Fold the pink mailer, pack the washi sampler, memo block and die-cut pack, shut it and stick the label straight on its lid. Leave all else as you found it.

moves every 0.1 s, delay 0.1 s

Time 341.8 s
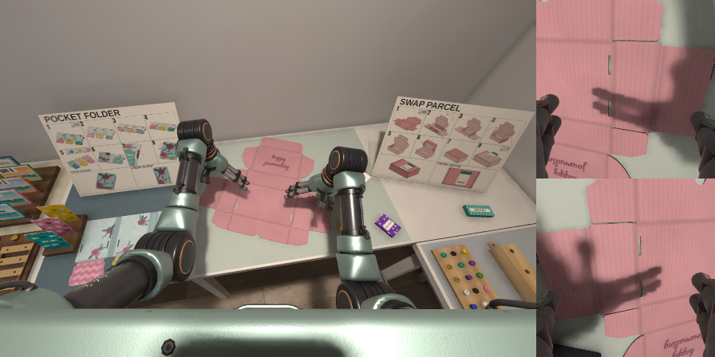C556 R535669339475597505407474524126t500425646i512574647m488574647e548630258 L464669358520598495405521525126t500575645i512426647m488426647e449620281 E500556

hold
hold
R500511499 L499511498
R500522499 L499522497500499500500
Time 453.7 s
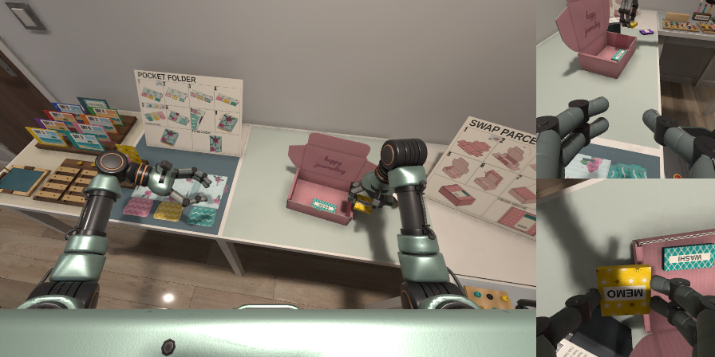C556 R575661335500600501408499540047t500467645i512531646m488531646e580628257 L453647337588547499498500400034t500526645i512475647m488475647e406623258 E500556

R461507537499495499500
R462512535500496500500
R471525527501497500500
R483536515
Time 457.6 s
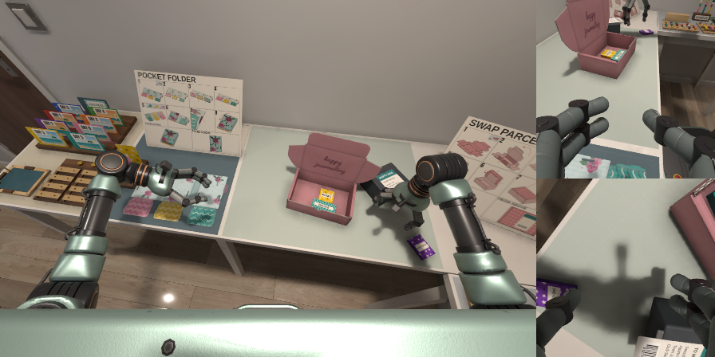C556 R600664323500600500443500582089t500446646i512553647m488553647e604619246 L453647337588547498498500400034t500526645i512475647m488475647e406623258 E500556

R544504470500516501500
R540508473500511501500
R535513477500506500500
R529515482
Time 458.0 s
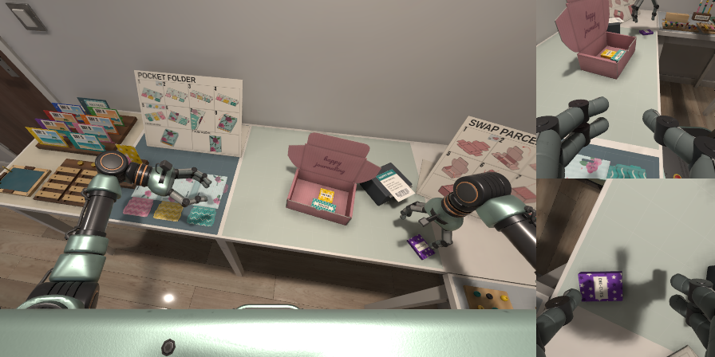C556 R617667311500600500460500592089t500446646i512553647m488553647e625599234 L453647337588547499498500400034t500526645i512475647m488475647e406623258 E500556

R521513487
R515508491500500500500
R508504494
hold
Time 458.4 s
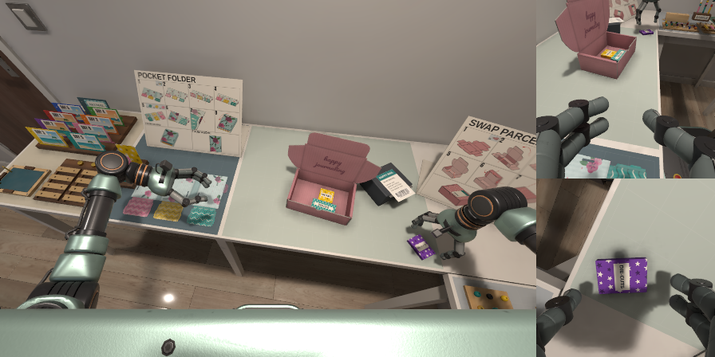C556 R626672307499600500461500592089t500446646i512553647m488553647e630590231 L453647337588547499498500400034t500526645i512475647m488475647e406623258 E500556

hold
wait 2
R499508499t500501500i500499500m500499500
R498518498500501499500t500504500i500496500m500496500
R497522498t500505500i500498500m500498500
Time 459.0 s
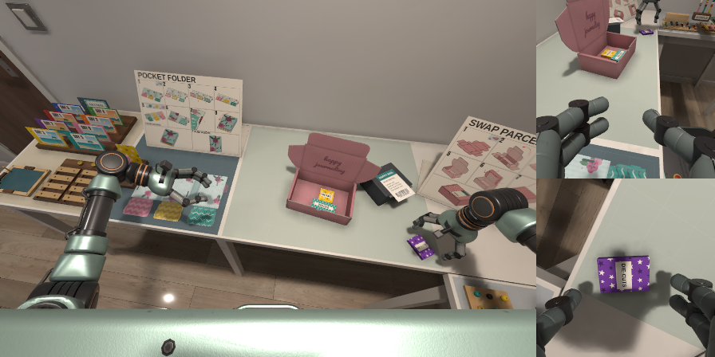C556 R626674306500600500461500592089t500446646i512553647m488553647e630591230 L453647337588547499498500400034t500526645i512475647m488475647e406623258 E500556

R498519499t500503500i500497500m500497500
R499515499500501500500t500502500i500498500m500498500
R499512499t500505500i500495500m500495500
R499508499t500504500i500493500m500493500
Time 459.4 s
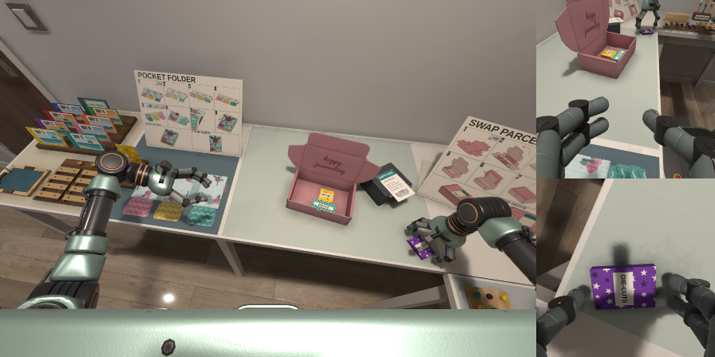C556 R625682306500600500462500593082t500450646i512550647m488550647e624601230 L453647337588547499498500400034t500526645i512475647m488475647e406623258 E500556

R499504499t500501500i500499500m500499500
R500501499t500502500i500497500m500497500
Rt500499500i500497500m500497500
Rt500502500i500495500m500495500
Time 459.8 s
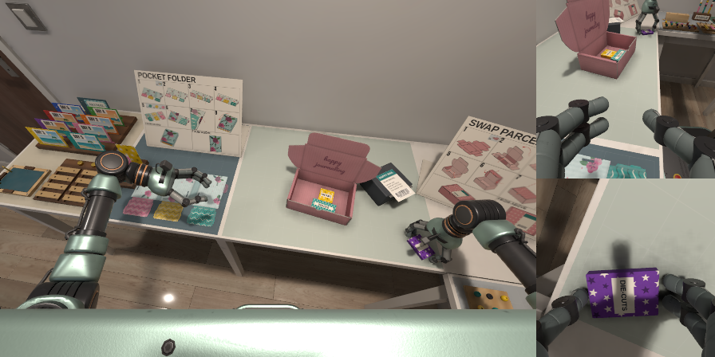C556 R625685306500600500462500593075t500453646i512546647m488546647e622603230 L453647337588547499498500400034t500526645i512475647m488475647e406623258 E500556

R500499499t500503500i500495500m500495500
Rt500504500i500495500m500496500
Rt500504500i500497500m500497500
Rt500502500m500498500
Rt500506500i500495500m500495500
R500498499t500511499i500492499m500492499
R499491499i500492499m500491499
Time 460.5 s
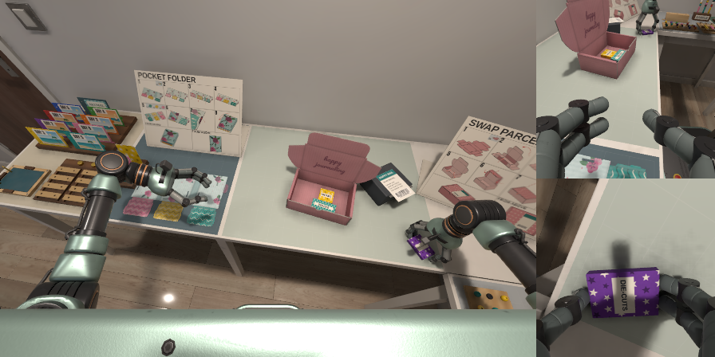C556 R625685306500600500463500593067t500456646i512540647m488540647e622603230 L453647337588547499498500400034t500526645i512475647m488475647e406623258 E500556

R499481499t500512499i500491499m500490499
R499467500t500512499i500490499
R495459501500499500500
R481461507500494500500
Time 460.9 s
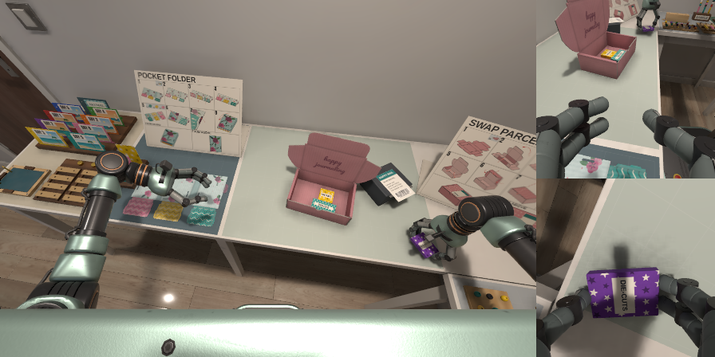C556 R625678306500600500463500593065t500457646i512539647m488539647e627597230 L453647337588547499498500400034t500526645i512475647m488475647e406623258 E500556

R465471513500489500500
R454482518500486500500
R449489520500485500500
R448493522500484500500
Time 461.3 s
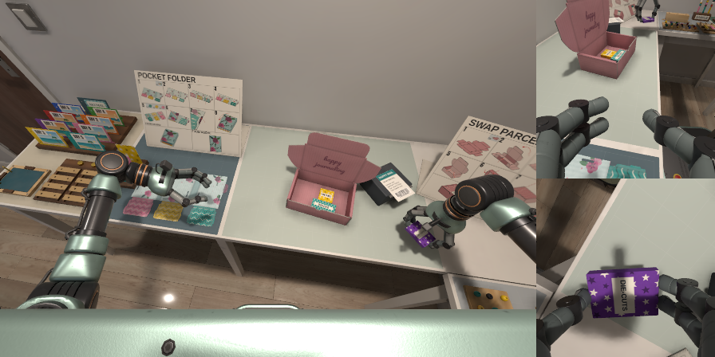C556 R613666311501600500451500587065t500457646i512539647m488539647e625599233 L453647337588547499498500400034t500526645i512475647m488475647e406623258 E500556

R449494523500484500500
R451496527500484500500
R454498531500484500500
R456500534500484500500
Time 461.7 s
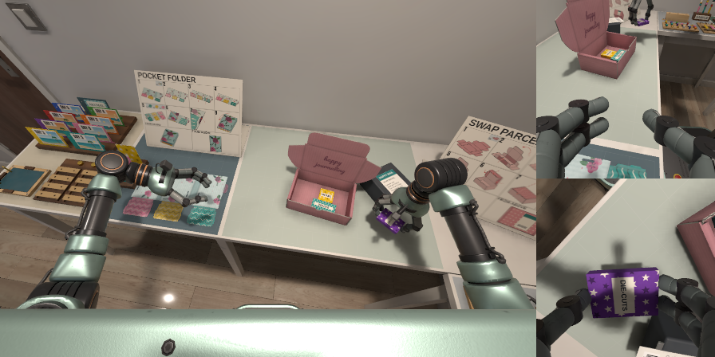C556 R593663322500600500432500573065t500457646i512539647m488539647e601621244 L453647337588547499498500400034t500526645i512475647m488475647e406623258 E500556

R456500536500483500500
R458500535500483500500
R459500535501484500500
R459500535501484500500
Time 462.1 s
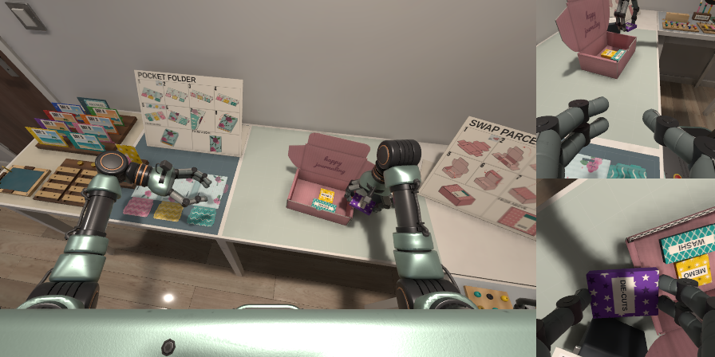C556 R575664337500600499417500555064t500457646i512539647m488539647e575628261 L453647337588547499498500400034t500526645i512475647m488475647e406623258 E500556

R460503535501484500500
R467515528500487500500
R477527518500492500500
R488533508501496500500
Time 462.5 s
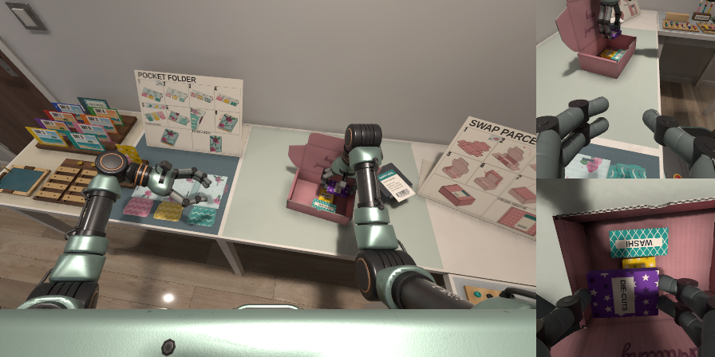C556 R559666351500600499407500536064t500457646i512539647m488539647e559624273 L453647337588547499498500400034t500526645i512475647m488475647e406623258 E500556

R496531502
R500524499
R501515499t500509499i500493499m500493499
R501508499t500503500i500498500m500498500
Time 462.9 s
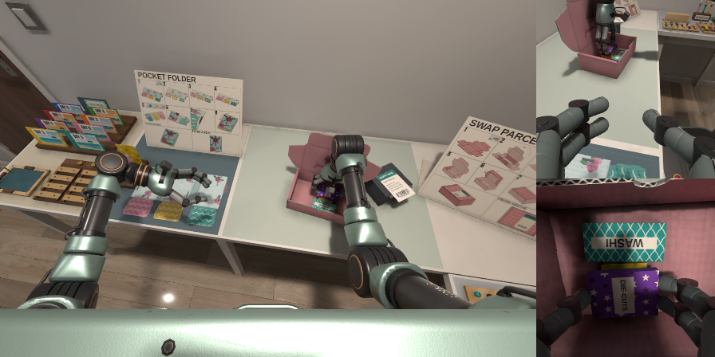C556 R555679353500600500405500532064t500457646i512539647m488539647e556624274 L453647337588547499498500400034t500526645i512475647m488475647e406623258 E500556

Rt500499500i500501500m500501500
Rt500498500i500502500m500502500
Rt500497500i500503500m500503500
Rt500496500i500504500m500504500
Rt500494500i500507500m500507500
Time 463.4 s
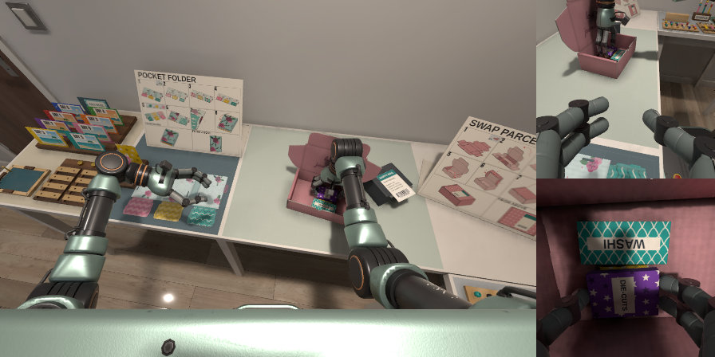C556 R555681353500600500405500533069t500455646i512541647m488541647e556624274 L453647337588547499498500400034t500526645i512475647m488475647e406623258 E500556

Rt500497500
hold
hold
hold
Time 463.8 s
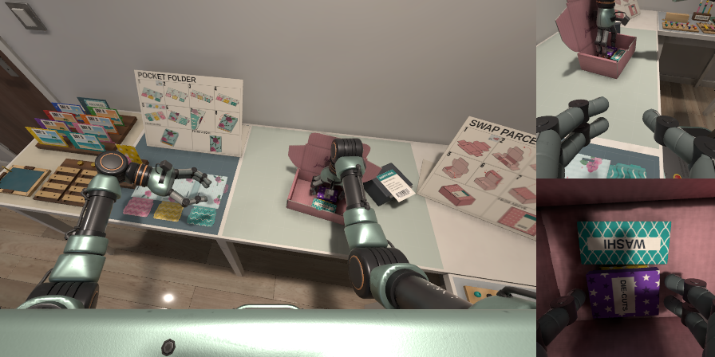C556 R555681353500600500405500533080t500451646i512547647m488548647e556624274 L453647337588547499498500400034t500526645i512475647m488475647e406623258 E500556

hold
R501496499 L501495511499499499500i500501500m500501500
R501491500500501500500 L502491524498497498500t500492498i500506498m500506498
R501481500 L504486537497495497500t500497500i500503500m500503500
R502472500 L504485542496495497500t500493498i500505499m500506499
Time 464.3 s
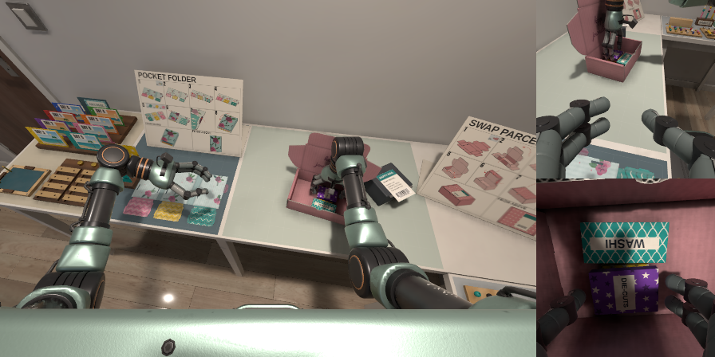C556 R556679354500600500406500533080t500451646i512548647m488548647e556624274 L454645344589545500501498400028t500523645i512478646m488478646e408622263 E500556

R503463499 L504484544497495497500t500485495i500512497m500513497
R505460497501501502500t500505500i500496500m500496500 L504485541497495497500t500497500i500502500m500502500
R504465493506508510500t500513500i500488500m500488500 L504486536497495497500t500504502i500498501m500497501
R503475488511515518500 L503488530498495498500
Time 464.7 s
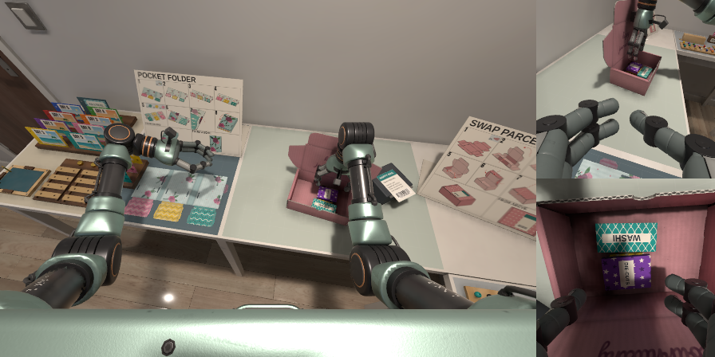C556 R557664353498600502406497535077t500453646i512546647m488546647e557624274 L455639361591541504507492401012t500514643i512485645m488485645e414617278 E500556

R502481485515519523500t500509500i500488500m500488500 L503491522498496498500
R501481485516520524500t500511500i500488500m500488500 L502492516
R500482485515520524500t500512500i500488500m500488500 L501495508
R499482486515520525500t500512500i500488500m500488500
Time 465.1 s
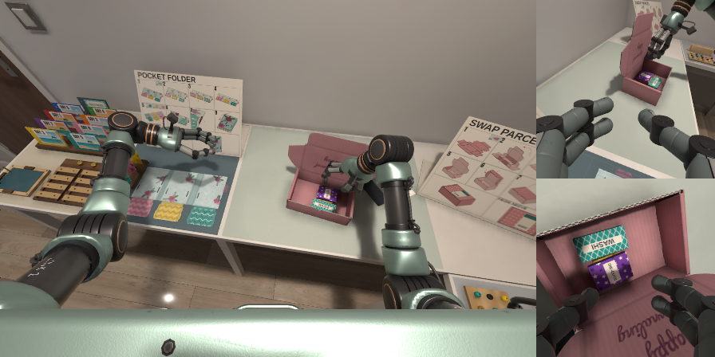C556 R556656349472592527425461553048t500466646i512532647m488532647e572629260 L456636371592539506511490401025t500521645i512480646m488480646e416611288 E500556

R498482487515520525500t500504499i500497499m500497499 L500500499500499500500
R497482487516520525500t500513496i500489497m500489497
R496482488516520525500t500503499i500498499m500498499
R495482491514519524500t500513496i500490498m500490498
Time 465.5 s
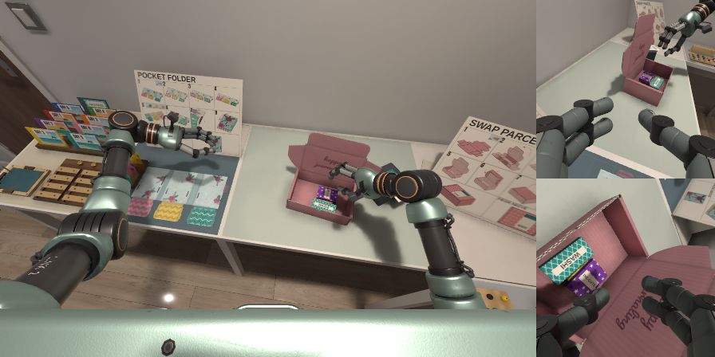C556 R555648344455570555460429558026t500478644i512522645m488522645e591627238 L456636371592539507512489401025t500521645i512480646m488480646e417610289 E500556

R493481494508516523500t500498502i500501502m500501502
R491479498499512522500t500506499i500496500m500496500
R489477503487504521500t500495503i500503502m500503502
R486475507479497520500
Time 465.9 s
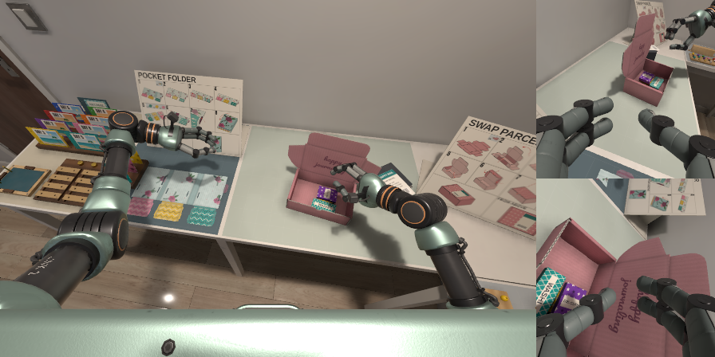C556 R552640343449551569498419559019t500483644i512518646m488519646e598623225 L456636371592539507512490401025t500521645i512480646m488480646e417610289 E500556

R485475510474493520500
R483475511473493520500
R482474512474493520500t500499500i500501500
R482475511475493519500
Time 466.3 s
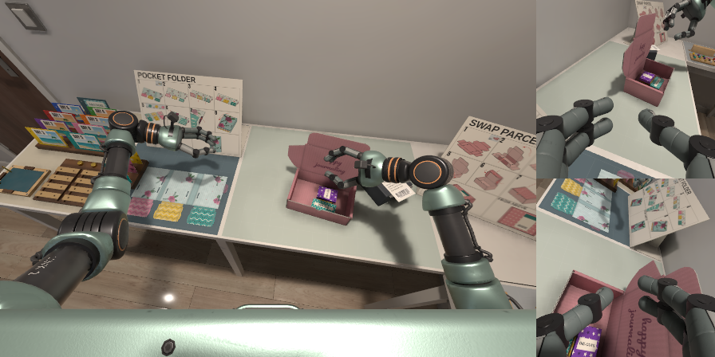C556 R544630346429554544512447584025t500479646i512520647m488521647e598623243 L456636371592539507512489401025t500521645i512480646m488480646e416610288 E500556

R485480509479494516500
R488485506484496512500
R493492503491498506500
R498496500497499502500
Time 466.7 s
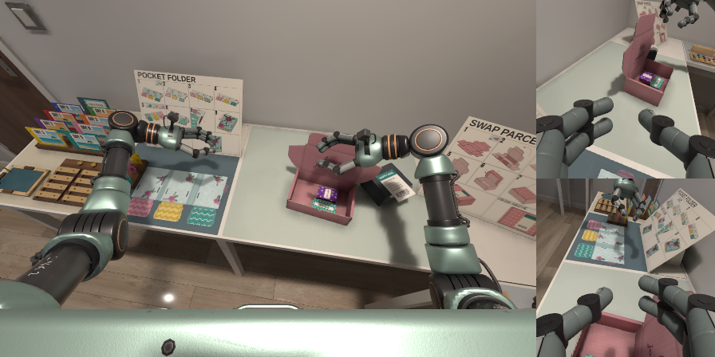C556 R539622350415547524514475596025t500478646i512521647m488521647e592623260 L456636371592539507512489401025t500521645i512480646m488480646e417610288 E500556

hold
hold
R500500499500500500500
hold
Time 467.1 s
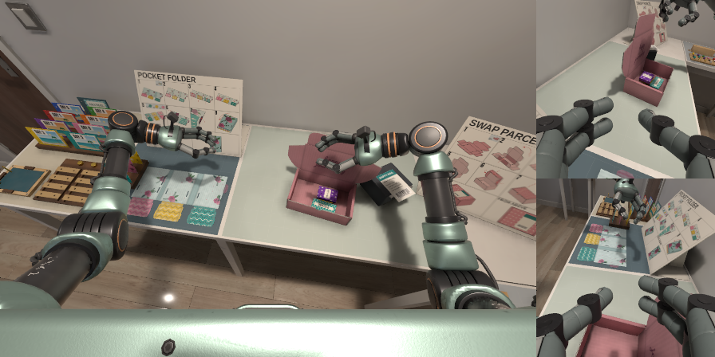C556 R538622350415547523513476596025t500478646i512521647m488521647e591622262 L456636371592539507512490401025t500521645i512480646m488480646e417611288 E500556

hold
L501498499
hold
hold
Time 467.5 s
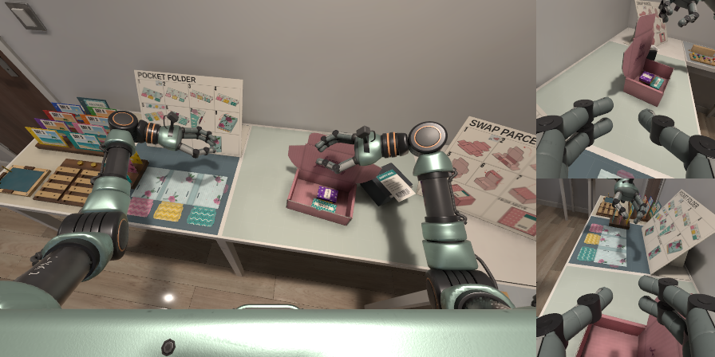C556 R538622350415547523513476596025t500478646i512521647m488521647e591622262 L456636371592539507512490401025t500521645i512480646m488480646e417610288 E500556

hold
B500500496
B501499483
B503497465
R502499499 B505496449
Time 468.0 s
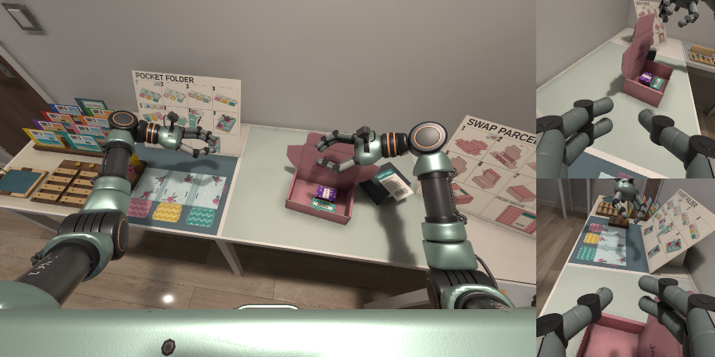C556 R538622350415547523513476596025t500478646i512521647m488521647e592622262 L456636371592539507512490401025t500521645i512480646m488480646e417610288 E500556

B506495439
B506494433
B505494433
B504495441
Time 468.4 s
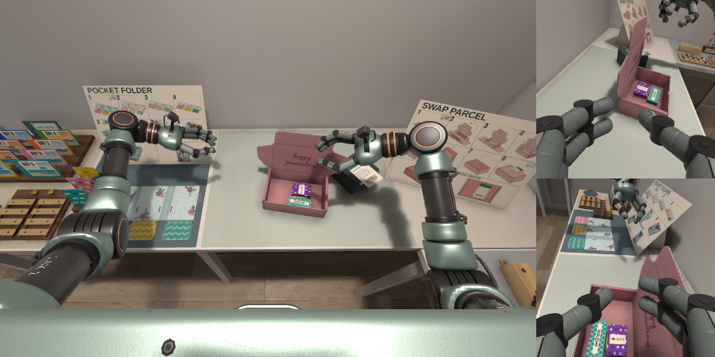C556 R538622350415547523513476596025t500478646i512521647m488521647e591622261 L456636371592539507512489401025t500521645i512480646m488480646e417610288 E500556

B503497455
B503498472
hold
hold
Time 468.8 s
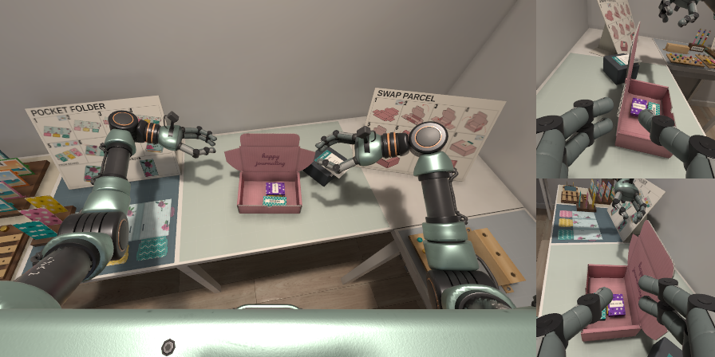C556 R538622350414546523513476596025t500478646i512521647m488521647e590622262 L456635371592539507512490401025t500521645i512480646m488480646e416611288 E500556

hold
hold
hold
hold
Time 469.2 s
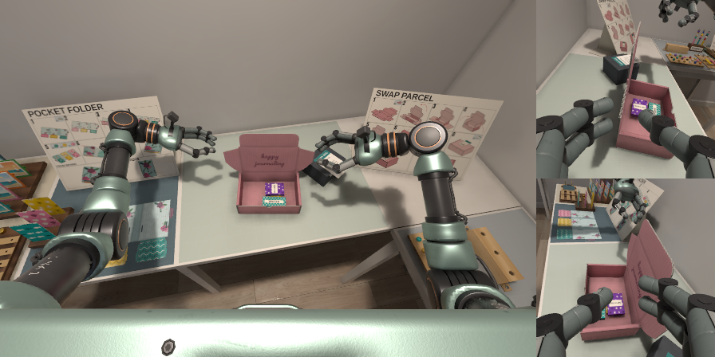C556 R538622350415547523513476596025t500478646i512521647m488521647e591622261 L456636371592539507512489401025t500521645i512480646m488480646e417610288 E500556

hold
hold
hold
hold
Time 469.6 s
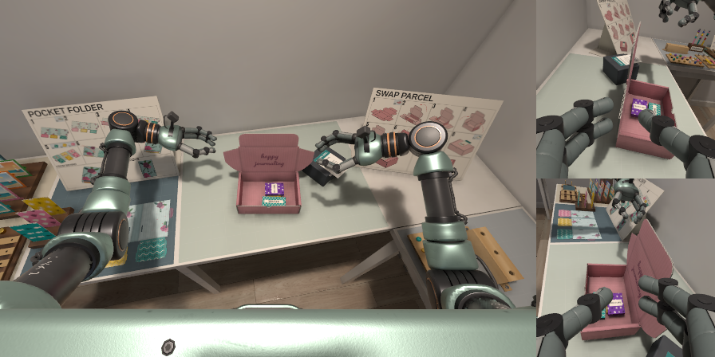C556 R538622350415547523513476596025t500478646i512521647m488521647e591622262 L456636371592539507512489401025t500521645i512480646m488480646e417610288 E500556

R498500511 L505501499
R497502524 L510503499
R495502532 L513504500
R495503532 L513504501
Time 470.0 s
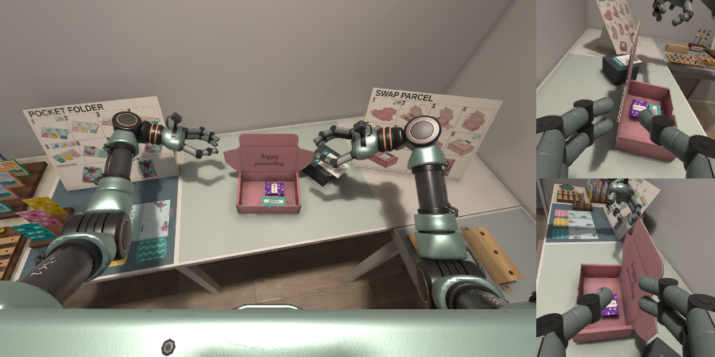C556 R537623357414546523513476596025t500478646i512521647m488521647e588622266 L459637371592539507512490401025t500521645i512480646m488480646e418611289 E500556

R490505530 L516505500
R484507526 L519507499
R478510518 L525509500
R475512510501500500500t500505500i500495500m500495500 L528511501t500496500i500503500m500504500
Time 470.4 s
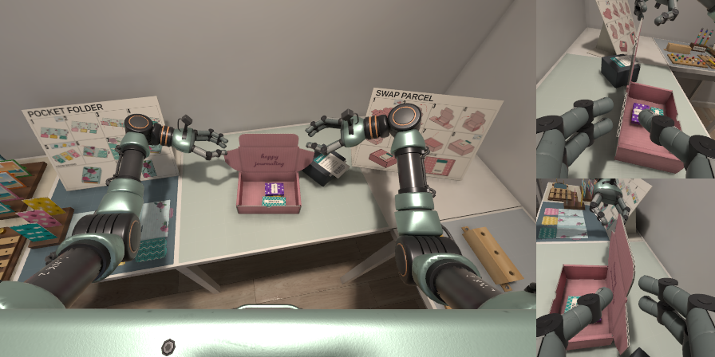C556 R532626369414546523513476596025t500478646i512521647m488521647e579619277 L466639372592539507512490401025t500521645i512480646m488480646e422612288 E500556

R477511505m500494500 L530511501i500504500
R481508504t500505500i500494500 L528510501t500496500m500504500
R488505502t500506500i500494500m500494500 L519507500t500496500i500504500m500504500
R494503500t500505500i500494500m500494500 L510503499t500496500i500504500m500504500
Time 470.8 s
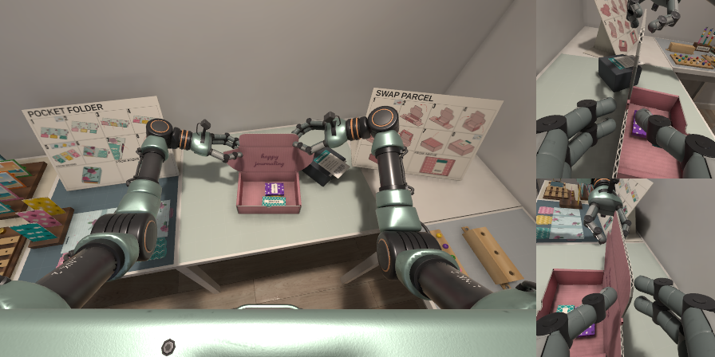C556 R524630372414546523513476596015t500483646i512516647m488515647e571619280 L478644372592539507512489401017t500518645i512483646m488483646e429614289 E500556

R497501499t500505500i500494500m500494500 L504500499t500496500i500504500m500504500
R497500499t500505500i500494500m500494500 L504500499t500496500i500504500m500505500
Rt500505500i500494500m500494500 Lt500496500i500504500m500504500
Rt500505500i500494500m500494500 Lt500496500i500504500m500505500
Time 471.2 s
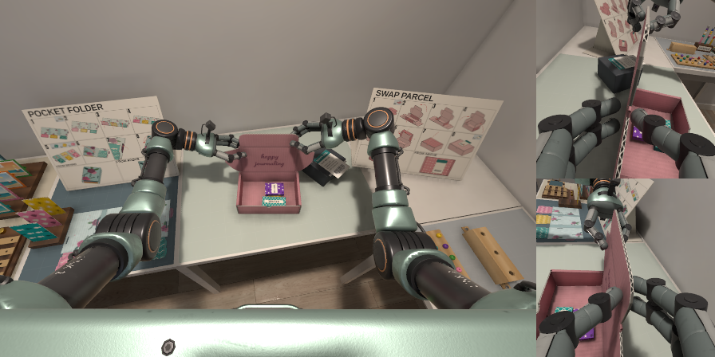C556 R522631372414546523513476596003t500489646i512510647m488509647e569620280 L480645373592539507512489401008t500513645i512487646m488488646e431614289 E500556

Rt500504498i500496498m500497498 Lt500496500i500504500m500505500
R500500499501500500500t500509495i500492495m500495496 Lt500501500i500504500m500505500
R500500497507499499500t500514492i500488493m500491494 Li500504500m500501500
R500500494514497499500i500488494 Li500504500
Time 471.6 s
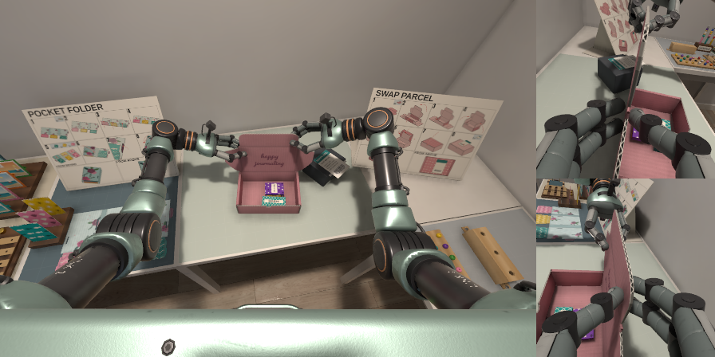C556 R522631372414546524513474596000t500491645i512509647m488506646e569620280 L480645373592539507512490401003t500511646i512492646m488492647e432614289 E500556

R501501491523496499500t500514493i500487494 L500499498t500495498i500501499m500503498
R501502490529495498500m500492497 Lt500489496i500504497m500507497
R501503489533495497500t500513494i500485494 Lt500484493i500508495m500511495
R501505489535495496500 Lt500485493m500512494
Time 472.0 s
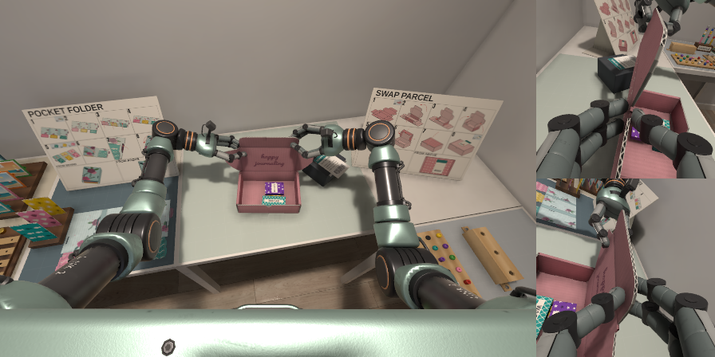C556 R522632369414539533506443582000t500492645i512511647m488504645e570624273 L480645373592539507512490401000t500510645i512495645m488492646e432614289 E500556

R500508490535495495500 Li500507497m500513494
R500510491536496494500m500495498
R500512492537497493500
R500513494536498493500 Lt500487494
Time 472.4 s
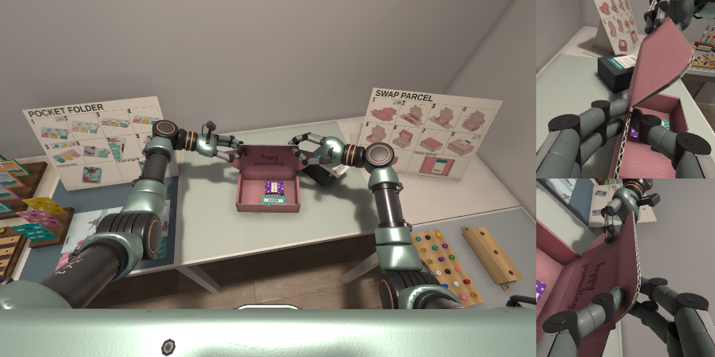C556 R522634366414525544497410544000t500492645i512513648m488504645e570628263 L480645373592539507512490401000t500509645i512496644m488492646e432614290 E500556

R500514495535499492500i500481491
R500514497535500492500
R500514498535501493500
R500513499532502494500
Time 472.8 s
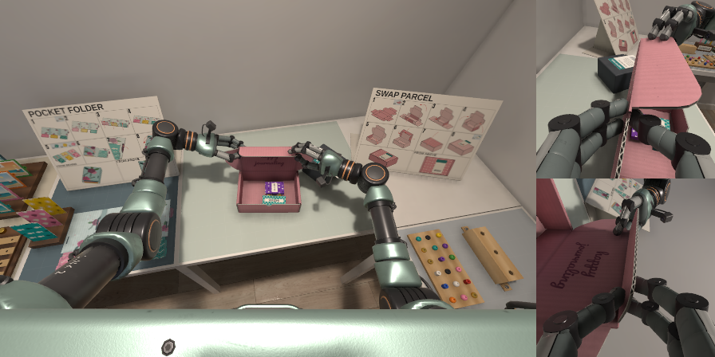C556 R522638365415509552487401496000t500492645i512511647m488505646e570631255 L480645373592539507512490401000t500509645i512496645m488492646e432614290 E500556

R500512500530503494500
R500510501528503494500
R500509502526503495500
R500507502520502496500
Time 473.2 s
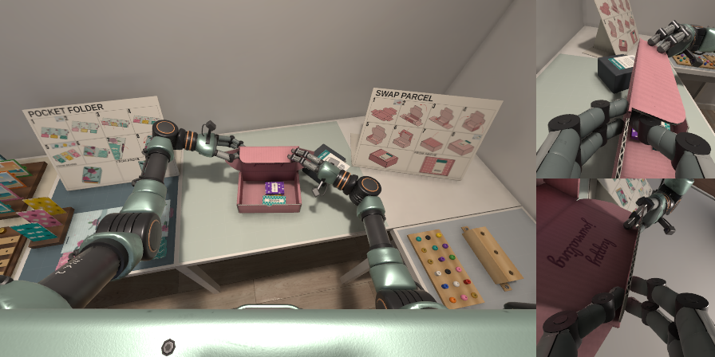C556 R522642365417493555479412457000t500492645i512510646m488505646e568631254 L480645373592539507512490401000t500509645i512495645m488493646e432614290 E500556

R500502500501501499500i500485494
R500496497481498502500
R500492497469497505500i500482493
R501489498465498506500
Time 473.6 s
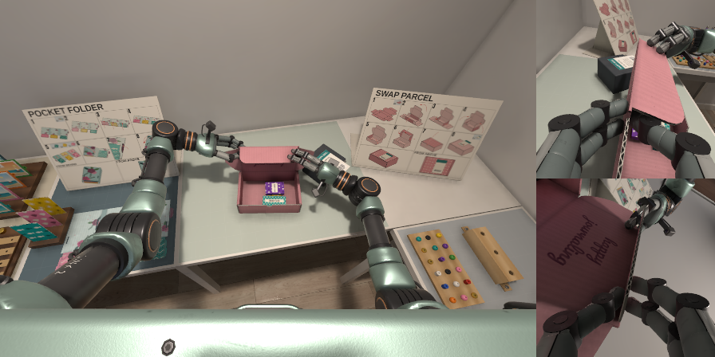C556 R522641365416496554480410462000t500492645i512510646m488505646e568631255 L480645373592538507512490401000t500509645i512496645m488493646e432614290 E500556

R501488499464499506500
R500488500464499506500t500510495i500488495m500495498 Lt500490496i500505498m500510496
R500488502466500506500t500503498i500496498m500498499 Lt500497499i500502500m500503499
R501489502471501506500t500499500i500502500m500501500 Lt500501500i500499500m500499500
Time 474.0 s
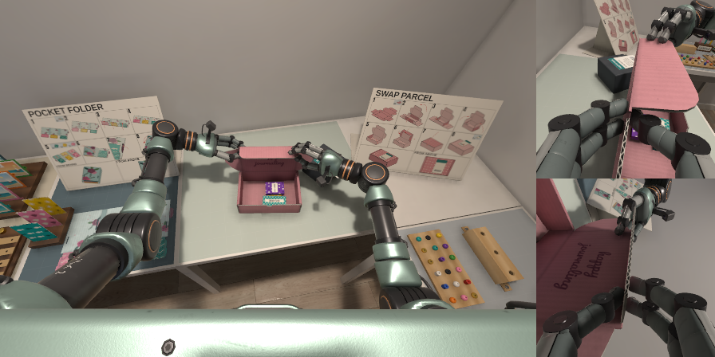C556 R522637365415515550489401511000t500492645i512509646m488505646e570630255 L480645373592539507512490401000t500510645i512495645m488493646e432614290 E500556

R500493501482501504500t500498500i500503500m500502500 Lt500502500i500498500m500498500
R500497500492500502500t500497500i500504500m500503500 Lt500503500i500497500m500497500
Rt500496500i500504500m500504500 Lt500504500i500495500m500496500
Rt500489500i500511500m500513500 Lt500511500i500488501m500489500
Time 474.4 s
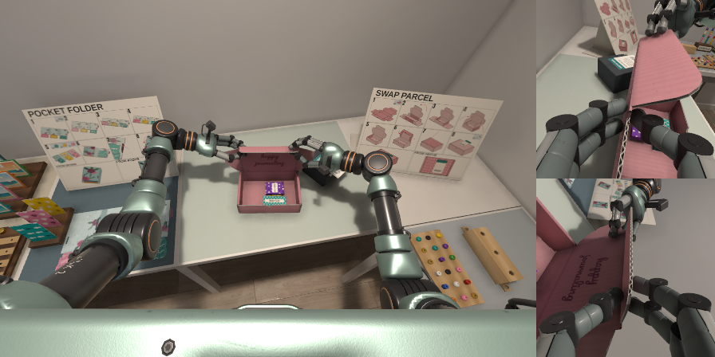C556 R522635366414522546494406533004t500489645i512513646m488508646e570629259 L480645373592539507512490401004t500512645i512493645m488490647e432614289 E500556

Lt500509500i500488501
Ri500507500 Li500490501m500492500
Ri500501500
Lm500498500
